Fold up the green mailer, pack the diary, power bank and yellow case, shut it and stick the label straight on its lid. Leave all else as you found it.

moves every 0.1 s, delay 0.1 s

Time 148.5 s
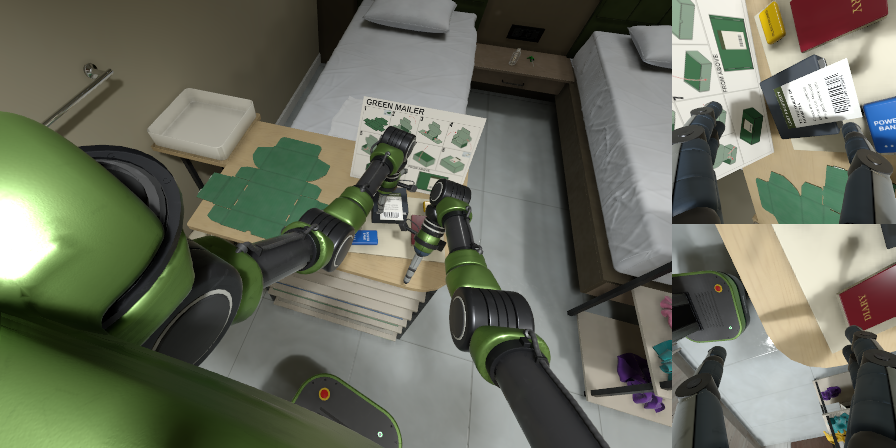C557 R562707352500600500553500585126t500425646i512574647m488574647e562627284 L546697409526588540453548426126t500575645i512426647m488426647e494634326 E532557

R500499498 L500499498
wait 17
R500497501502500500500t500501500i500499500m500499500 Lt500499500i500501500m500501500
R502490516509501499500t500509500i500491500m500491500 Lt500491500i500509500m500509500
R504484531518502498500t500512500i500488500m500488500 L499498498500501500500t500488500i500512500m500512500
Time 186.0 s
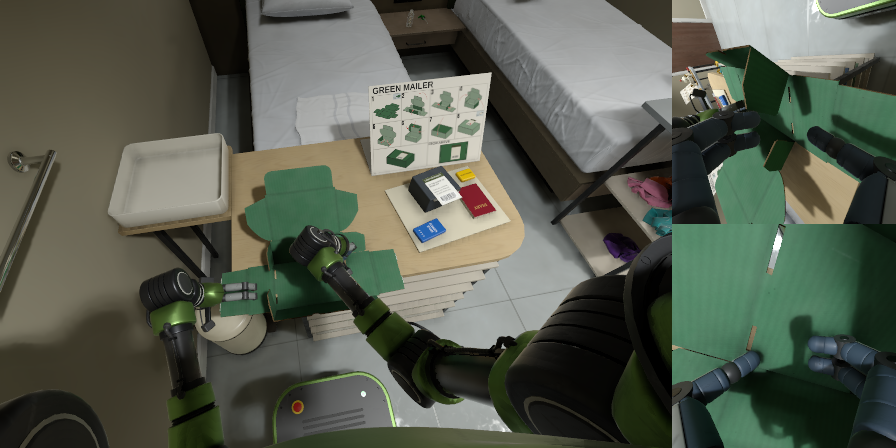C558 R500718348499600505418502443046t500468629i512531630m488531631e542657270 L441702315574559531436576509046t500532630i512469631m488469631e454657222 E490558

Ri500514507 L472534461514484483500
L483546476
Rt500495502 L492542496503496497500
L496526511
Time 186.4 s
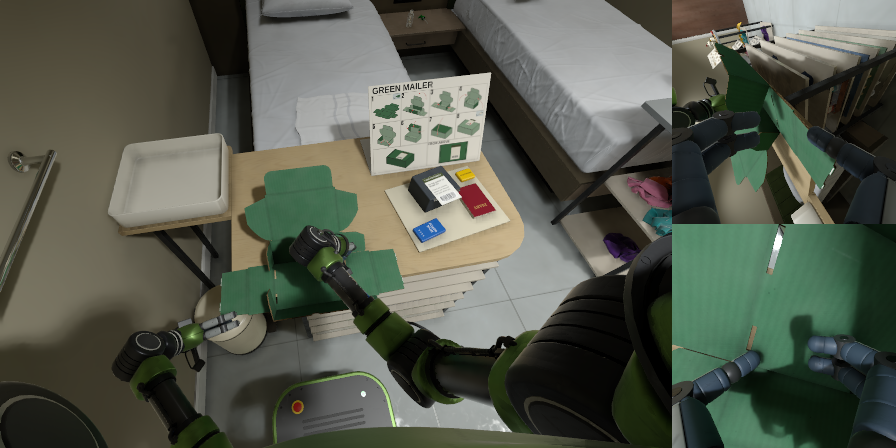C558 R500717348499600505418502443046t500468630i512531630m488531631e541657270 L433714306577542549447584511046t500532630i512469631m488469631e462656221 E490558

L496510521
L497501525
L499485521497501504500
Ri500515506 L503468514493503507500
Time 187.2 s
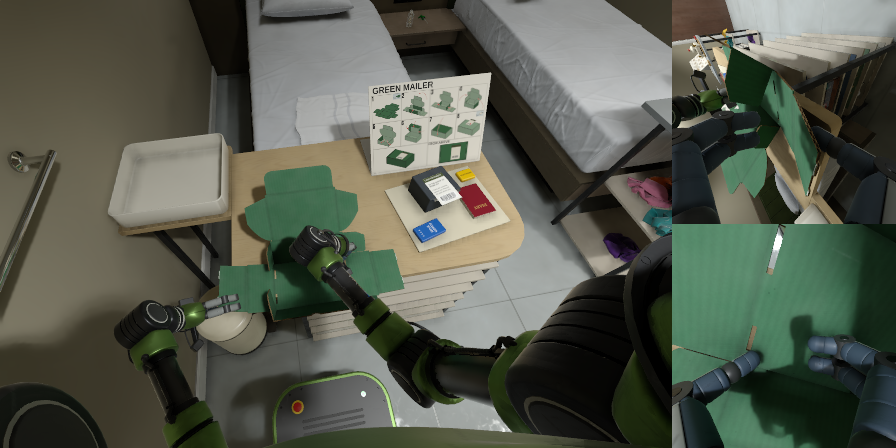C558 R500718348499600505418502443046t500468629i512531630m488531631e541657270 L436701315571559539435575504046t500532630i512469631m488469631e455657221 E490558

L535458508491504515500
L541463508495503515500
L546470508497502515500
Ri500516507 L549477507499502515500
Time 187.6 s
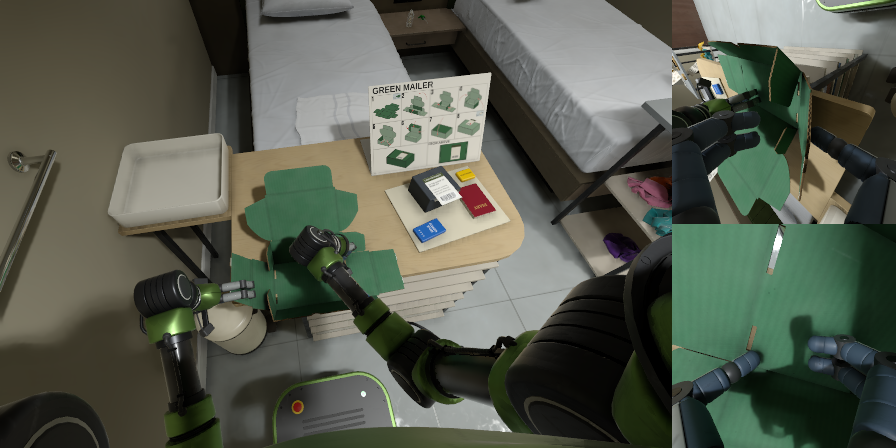C558 R500718348499600505418502443046t500468629i512531630m488531631e542657270 L448688317559574531422562501047t500533630i512469631m488469631e449657219 E490558

L552484508500501515500
Rt500494503 L553490508501501515500
L541495506501501511500
Lt500498499
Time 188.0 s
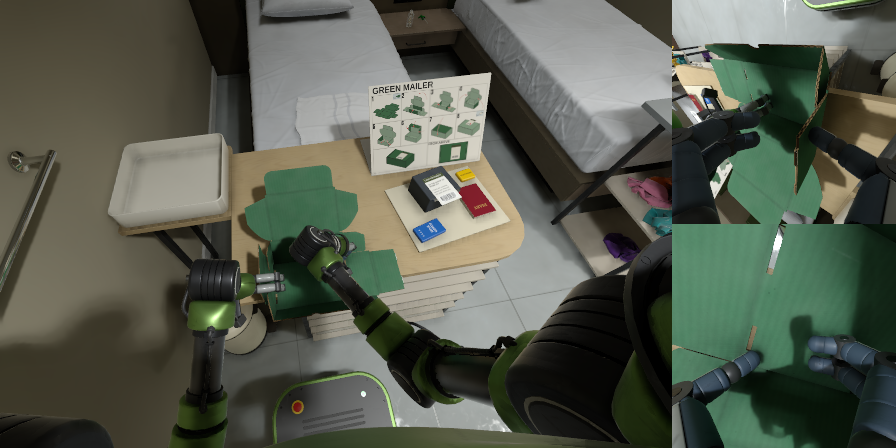C558 R500718348499600505418502443046t500468629i512531630m488531631e541657270 L464684319546583531412548501047t500533629i512469631m488469631e442658222 E490558

L493501500500500497500
L468504496499500490500
Rt500494502 L451509494499499485500t500499500
L446516493500499483500
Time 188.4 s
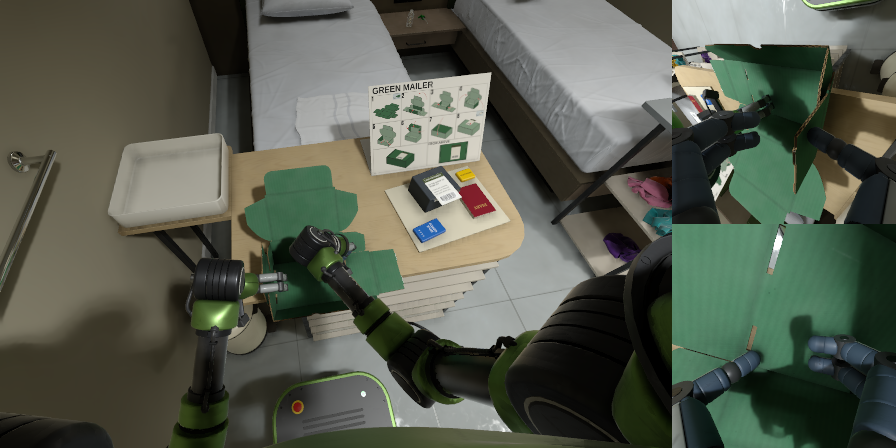C558 R500718348499600505418502443046t500468630i512531630m488531631e541657270 L458685319552580530416554501045t500531629i512469631m488469631e445657220 E490558

L447524493501499482500
L450529493502498483500t500500501
Ri500517506 L451520493503498487500t500501501
L452505493502498492500
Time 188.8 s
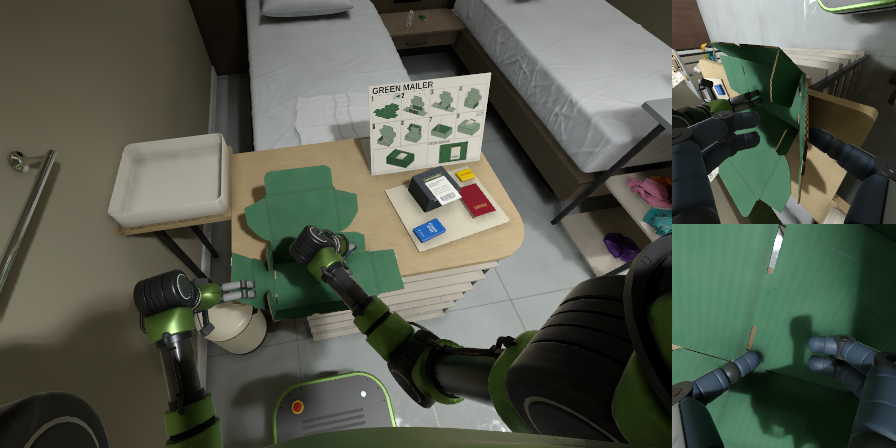C558 R500718348499600505418502443046t500468629i512531630m488531631e542657270 L441692316566567532429570501045t500532629i512469631m488469631e452657221 E490558

L463496494
L479495497
L493498499
hold
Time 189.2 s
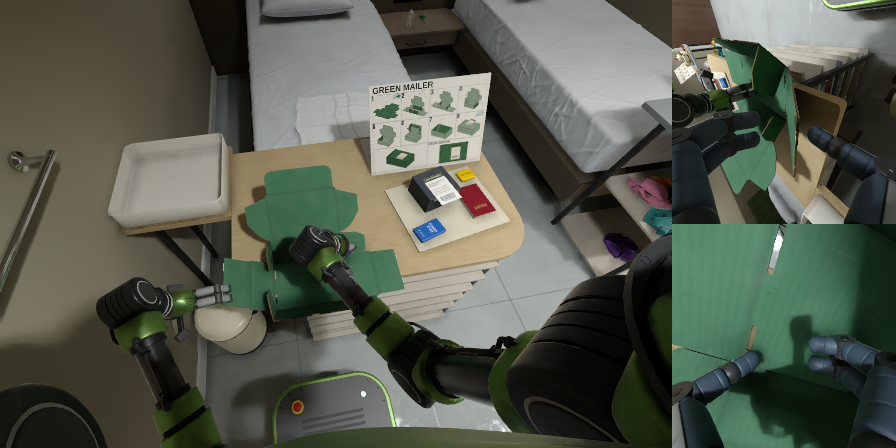C558 R500718348499600505418502443046t500468629i512531630m488531631e542657270 L431691315568565533431572501046t500532630i512469631m488469631e452658226 E490558

hold
Ri500517507
R502507497 L502492502
R501494497500501500500t500494503 L504472506
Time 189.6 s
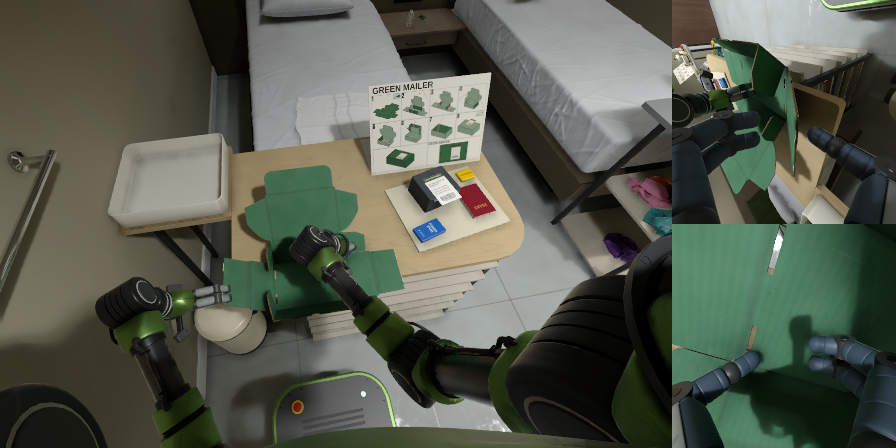C558 R500717348499600505418502443047t500467630i512531630m488531631e542657270 L431691315568565533431572501046t500532630i512469631m488469631e452658226 E490558

R506483496500505503500 L510455511501503503500
R517477494499514511500t500501500 L519451516501511509500
R529477491498522520500t500504498i500500499 L529461521503520517500
R537479488497527526500t500505498i500488495 L540478526504531526500
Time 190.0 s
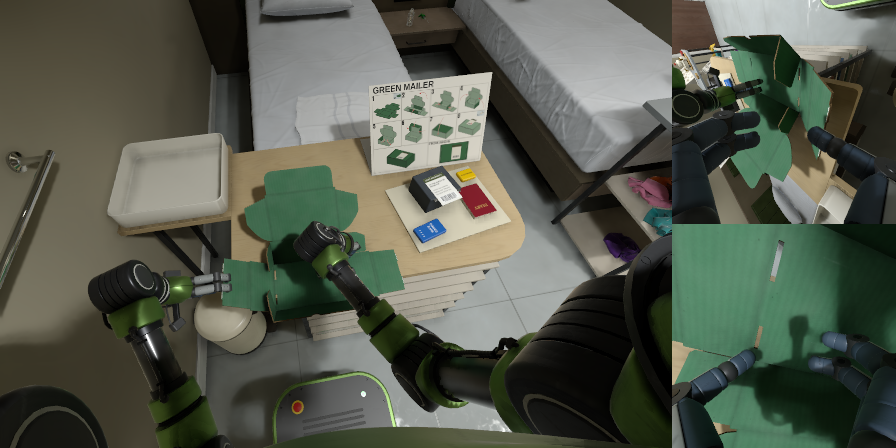C558 R504711346489599504412492454058t500464631i512547637m488531631e546658266 L436677319565571528425565509046t500532630i512469631m488469631e448658229 E490558

R541483486497529529500i500485494 L547494529506538532500
R541486484497530529500t500502499 L550505531507543536500
R540492477499531527500 L549513530509544536500
R537502463501532524500 L548519529511544536500
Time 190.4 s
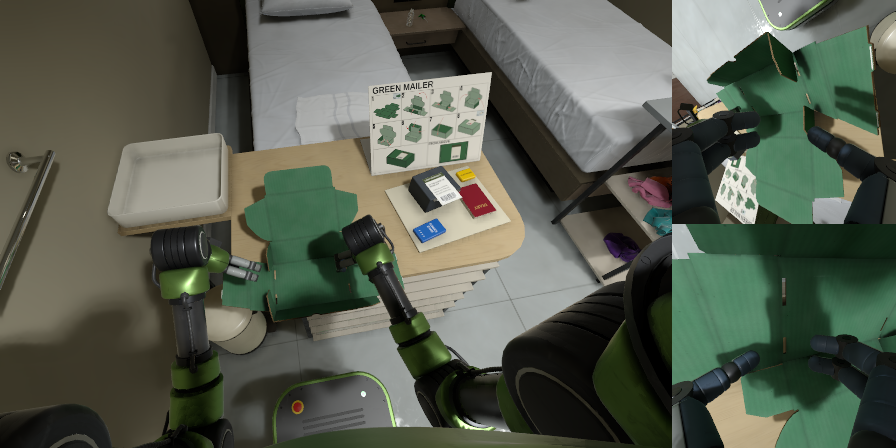C558 R516706341459591510409461486047t500468630i512532631m488531631e554659253 L451677328541591508419532550046t500532630i512469631m488469631e444659237 E490558

R535510450504534521500 L547525527512544535500
R534515441505536520500 L546531525513544535500
R530514446505533517500i500499500 L540539521513539531500
R520509464503522511500 L526551514509526520500
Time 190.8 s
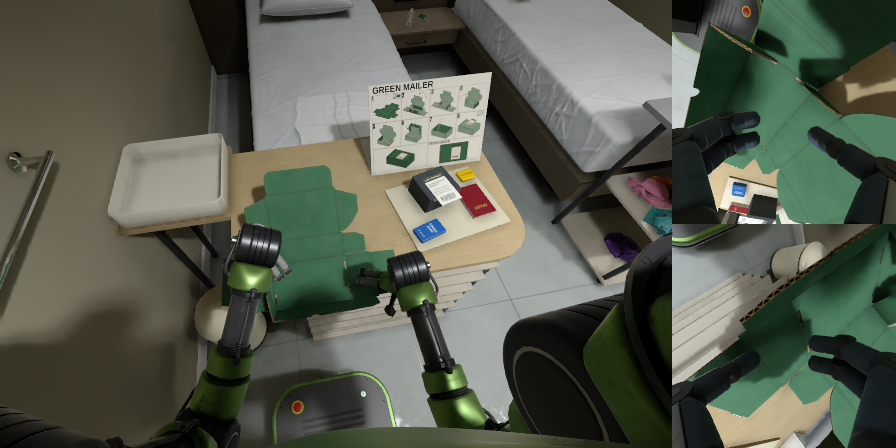C558 R528710325447578533422440518047t500468629i512532631m488531631e559653224 L465687338505599509449494586046t500532630i512469631m488469631e445659239 E490558

L512561507505513509500
L503568502502504502500
L499563500
L499543498
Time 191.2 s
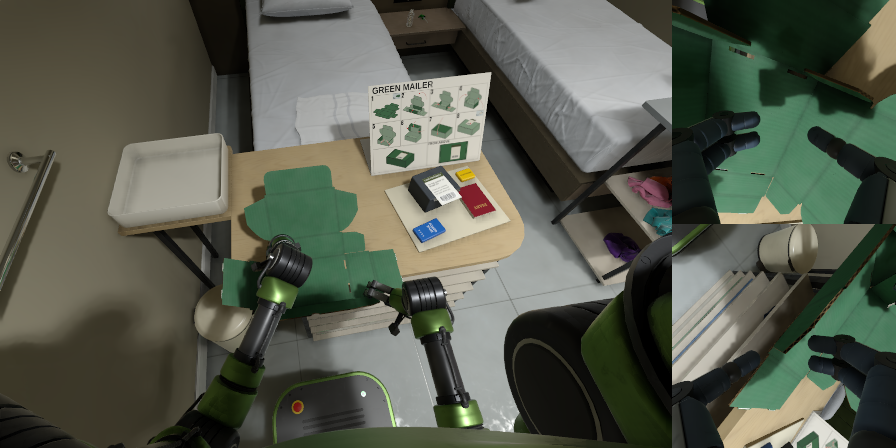C558 R530711321447575539427436524046t500468629i512531631m488531631e558651218 L469707340497599513460487591046t500532630i512469631m488469631e445659237 E490558

hold
R500500498
hold
L499500499
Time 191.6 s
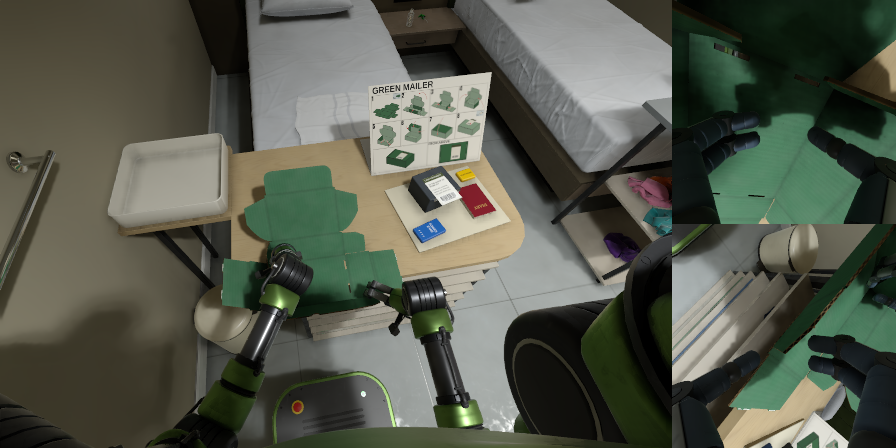C558 R530711321447575539427436524046t500468629i512531631m488531631e558651218 L469713340498599514460487591046t500532630i512469631m488469631e444659236 E490558

hold
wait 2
L499499499
hold
hold
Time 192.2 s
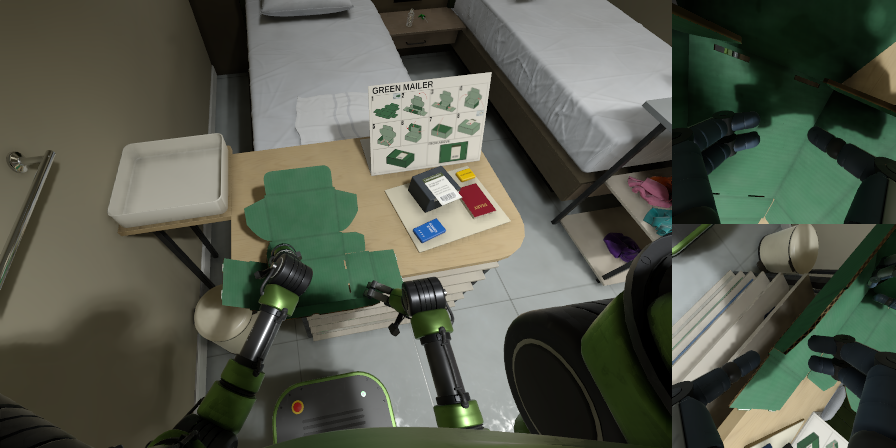C558 R530711321447576539427436524046t500468629i512531631m488531631e558651218 L468712340498599514460487591046t500532630i512469631m488469631e444659236 E490558

hold
L499506499
R498500499 L499512499
R490501498 L499514499
R481501498 L500512499
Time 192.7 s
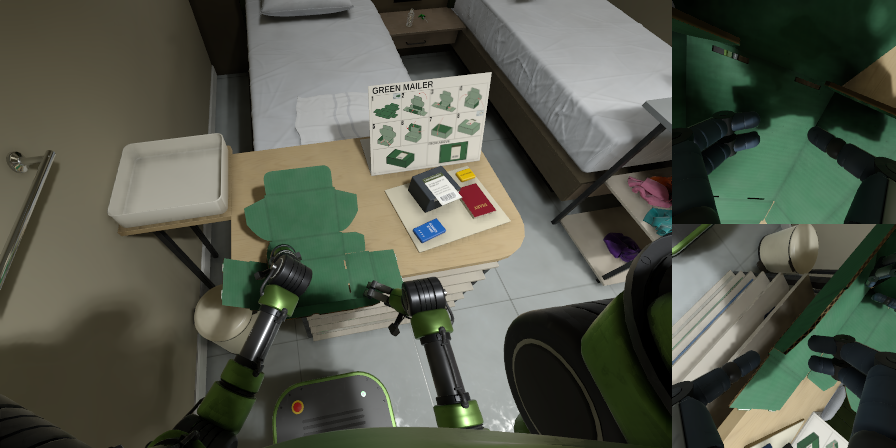C558 R530711321447576539427436524046t500468629i512531631m488531631e559651218 L468715339498599513460487591046t500532630i512469631m488469631e444659236 E490558

R474501497 L500510499
R472501499500499500500 L500509499
R477497507500494500500 L500508499
R484493518500488499500 Li500499502
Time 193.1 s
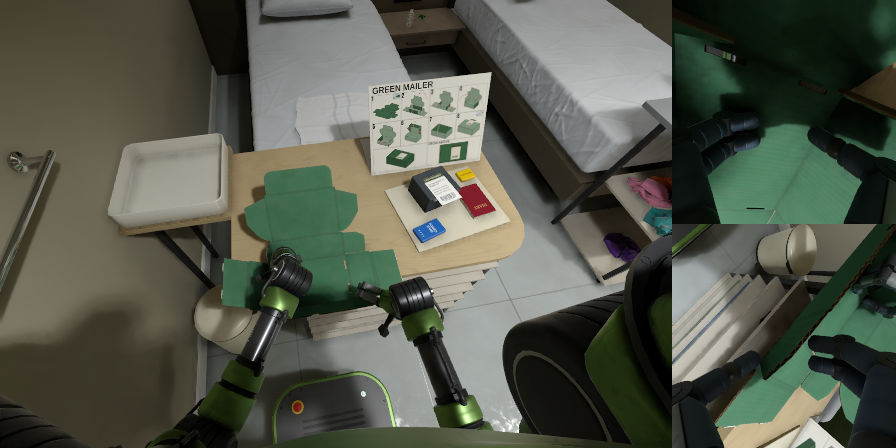C558 R521712321447576539426437524046t500468629i512531631m488531631e564652222 L468717340498599513460487591045t500532630i512470629m488470629e444659237 E490558

R486489525500482498500 Li500498503
R484488527500479498500
R479488523500477498500 Li500497504m500497503
R475490518500477498500
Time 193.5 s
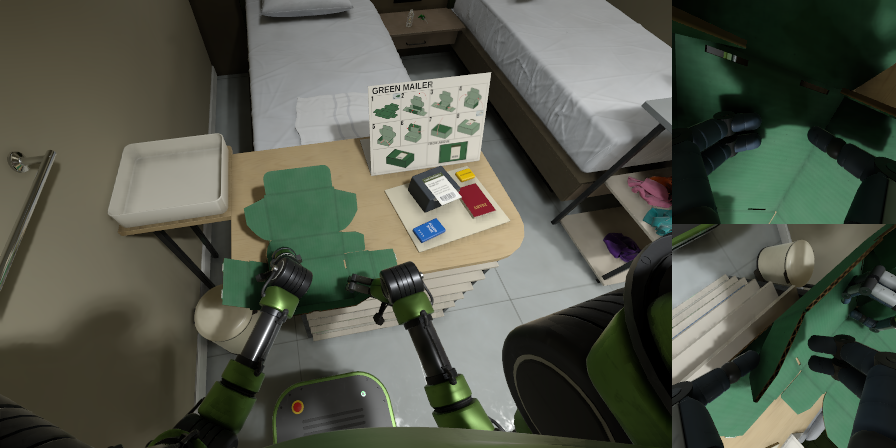C558 R516708328442577528422438508047t500467629i512531631m488531631e560656233 L468717340498599513460487591044t500532630i512471628m488471629e444659237 E490558

R472492511499479498500 Li500496505m500496503
R469493505499480498500 Lm500496503
R469496499497482498500t500501500 Li500495505
R469498493497483499500 Li500495505m500495503
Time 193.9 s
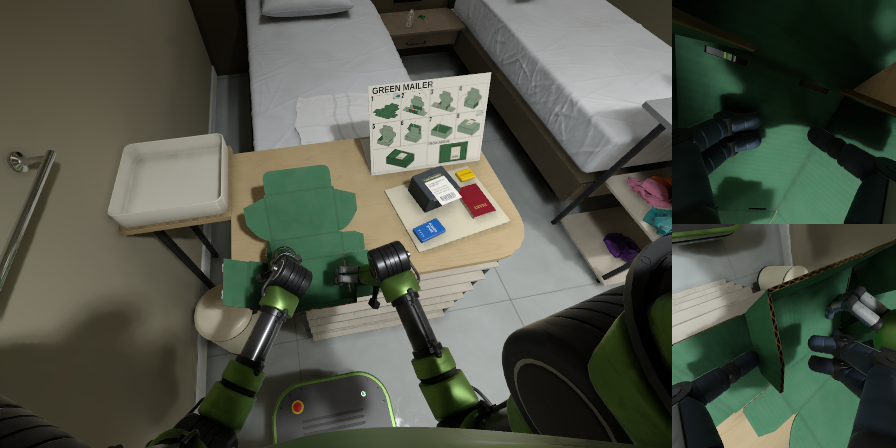C558 R507706331439578512421440490047t500467630i512531631m488531631e558658243 L468717340498599513460488591045t500532630i512470629m488470630e444659237 E490558

R472502487496484499500
R474504483496484499500 Li500495506
R478508479496485499500 Lm500495504
R482509478496486500500t500501500 Li500494506
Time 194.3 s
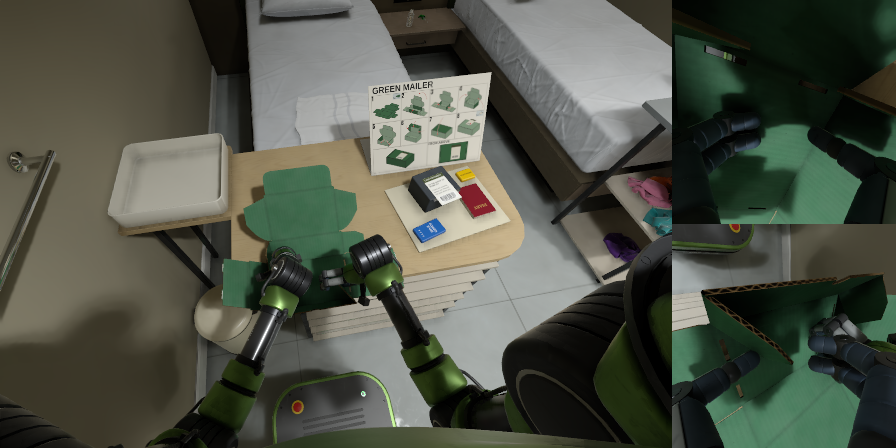C558 R498707326439580497423441477047t500468630i512531631m488531631e557658248 L468717340498599513460488591045t500532630i512470630m488470630e444659237 E490558

R488508483497490500500 L500508499m500494503
hold
hold
R500500500 Li500493505
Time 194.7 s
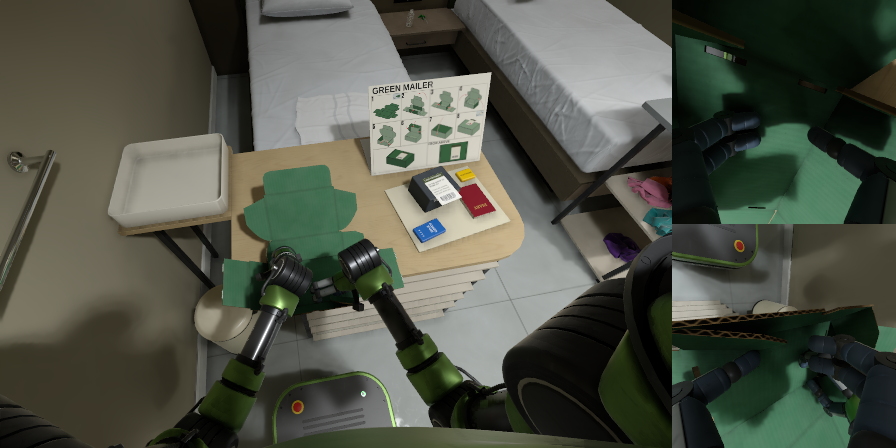C558 R494709321440580489425440471046t500468630i512531631m488531631e558658249 L468717340498599513460488591045t500532630i512470630m488470631e445659237 E490558

hold
Lm500494502
hold
Li500493505m500494502
R500500501
Lm500494502
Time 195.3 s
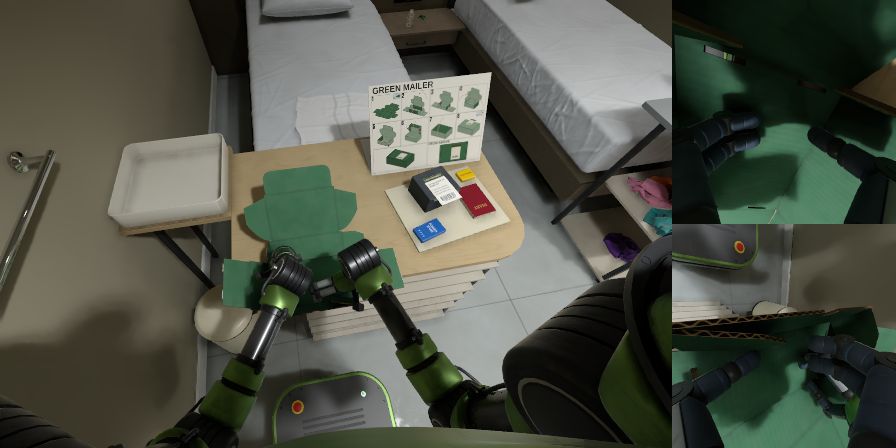C558 R494709321440579488426440471046t500468630i512531631m488531631e558658249 L468717340498599513460488591046t500532630i512469630m488469631e445659237 E490558

hold
Li500493505
Rt500499500
Li500492506
hold
R502498508 Lm500494503
R505495522500499499500 Lm500494503
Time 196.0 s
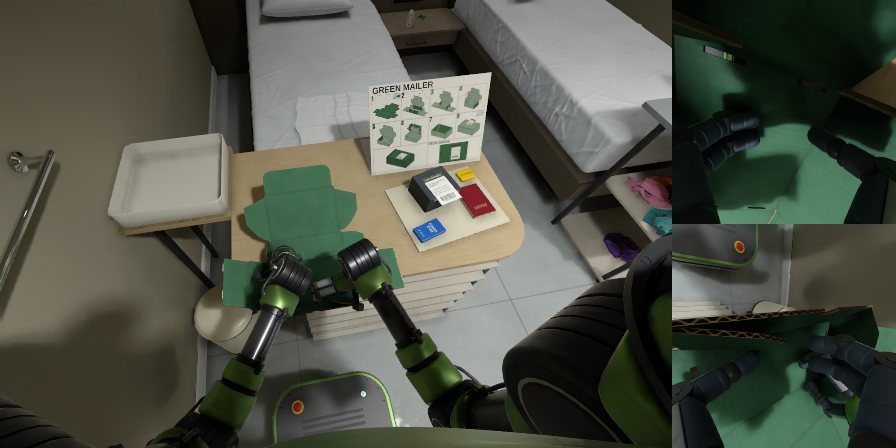C558 R494709321440579488426440471046t500468629i512531631m488531631e557658249 L468717340498599513460488591046t500532630i512469630m488469631e445659237 E490558

R507492536501498498500 Lm500494502
R509491544501497497500
R519490541501494496500
R535490530501488495500
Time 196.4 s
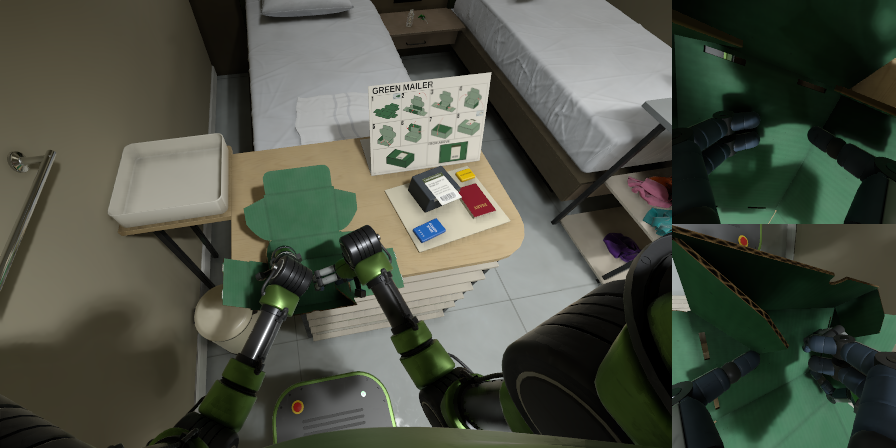C558 R496706333442581487425442469047t500468629i512531631m488531631e552659258 L468717340498599513460488591046t500532630i512469630m488469631e445659237 E490558

R549491522502482495500
R557494519503478495500
R557499523503475494500
R555506529503472494500
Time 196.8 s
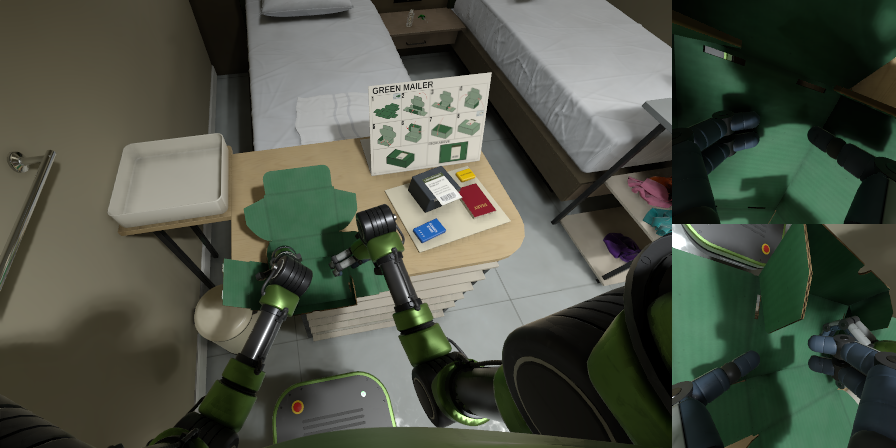C558 R512704341450584478430446453047t500468629i512531631m488531631e551658263 L468717340498599513460488591046t500532630i512469630m488468631e445659237 E490558

R543512535502474494500 Li500491506
R527516539502480496500 Lm500495502
R510518542501486498500
R499519542500491499500
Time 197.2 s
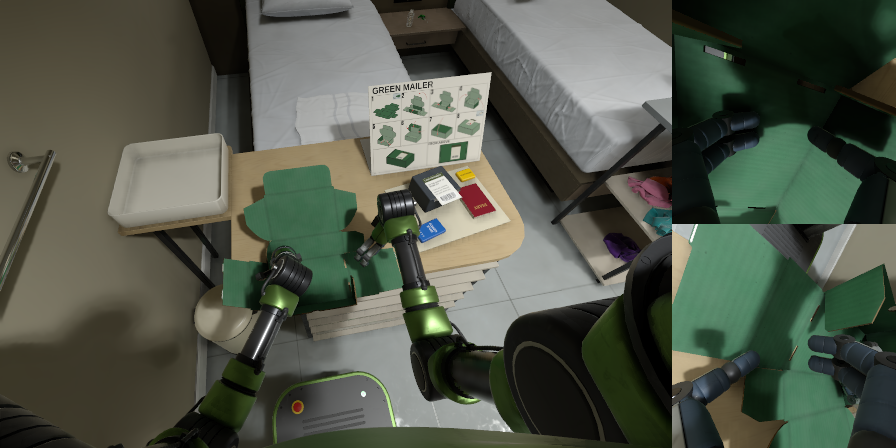C558 R526708352462587468443451434047t500468629i512531631m488531631e550657275 L468717340498599513460488591046t500532630i512469630m488468631e445659237 E490558

R490517535500494500500
R481511520 Lm500496502
R474506506
R470503497
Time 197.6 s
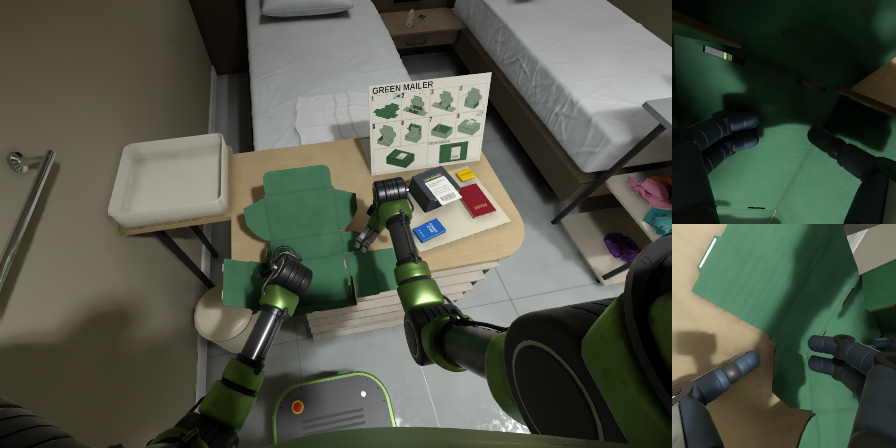C558 R522713362464586464448450430047t500468629i512531631m488531631e548654285 L468717340498599512460488591047t500532630i512469630m488468631e445659237 E490558

R475499489501502500500
R485493481501505501500
R494488474501510503500 Lm500497502
R497485471501513504500
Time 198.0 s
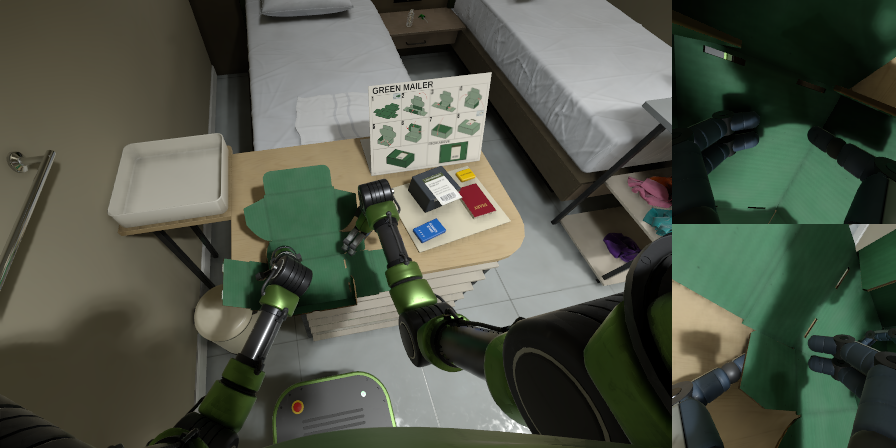C558 R515712358463587467446451431047t500467630i512531631m488531631e547655280 L468717340498599512460488591047t500532630i512469630m488468631e445659237 E490558

R493484471501515505500t500501500
R487485473501515505500
R480488476501516505500
R474490481501517505500
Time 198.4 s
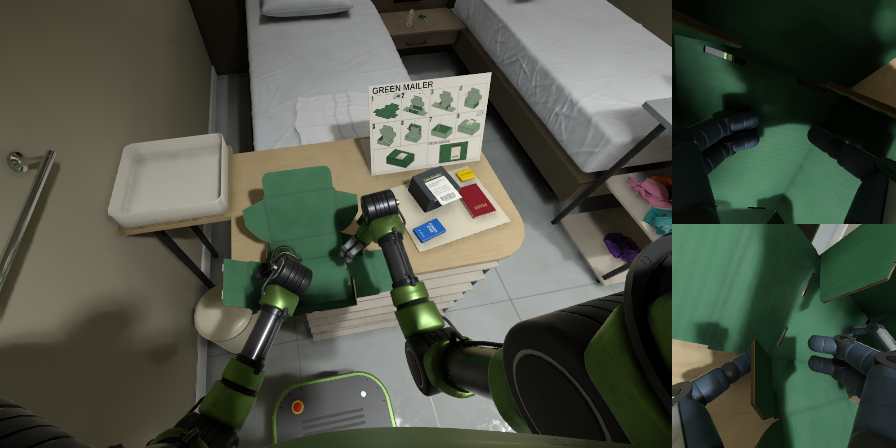C558 R512707350454585475438449440047t500467630i512531631m488531631e549658269 L468717340498599512460488591046t500532630i512469630m488468631e444659237 E490558

R471494486500518505500 Li500490506
R468496493501518506500t500502500 Lm500498502
R468500499501519506500
R468503505501519506500t500502499
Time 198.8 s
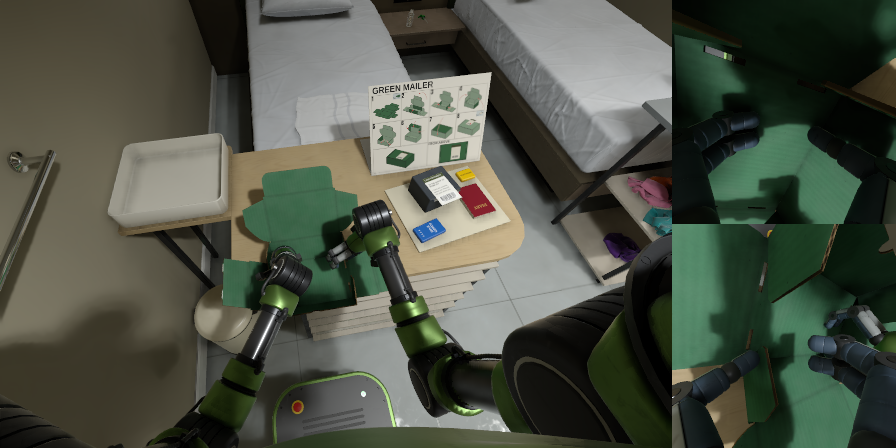C558 R502705346445583487430446454047t500467630i512531631m488531631e550658264 L468717340498599513460488591046t500532630i512469630m488468631e445659237 E490558

R469507510501519506500
R472510514501519506500
R478510513501516505500
R487507509 Lm500498501
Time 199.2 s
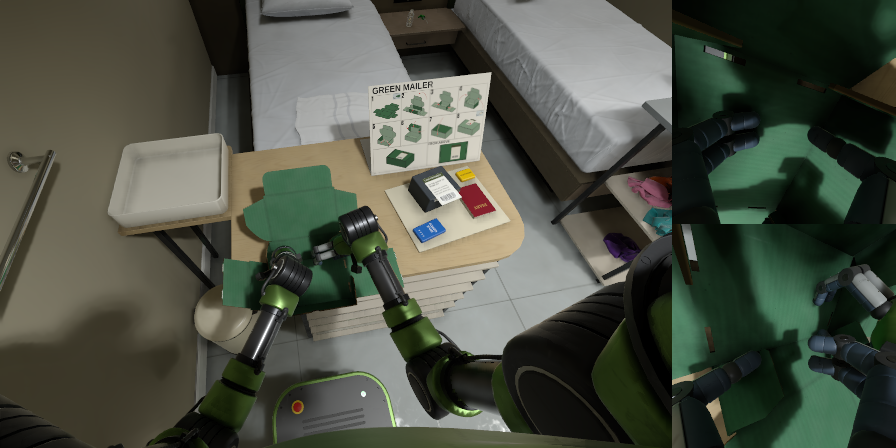C558 R491707349438579501425442469045t500469629i512531631m488531631e549658266 L468717340498599513460488591046t500532630i512469630m488468631e445659237 E490558

hold
Rt500499501
hold
Li500489506
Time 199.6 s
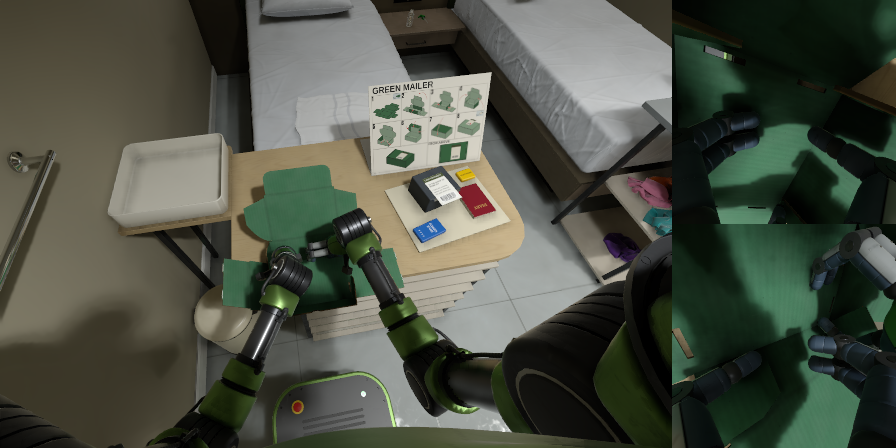C558 R489708351437578505424440473045t500469629i512531631m488531631e548658266 L468717340498599513460488591046t500532630i512469630m488468631e445659237 E490558

hold
R503499496 Lm500499501
R510497485500502500500t500499500
R518495472500504499500
